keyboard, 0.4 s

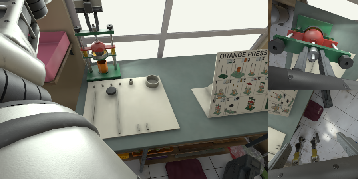R 466 133 131, 0 100 0, 75 0 -66, 110. L -197 253 632, 0 100 0, 98 0 19, 26. Base. Head 41 48. Camera 539, 0 74 67, 100 0 0

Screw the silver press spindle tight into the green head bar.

L> q18 z10
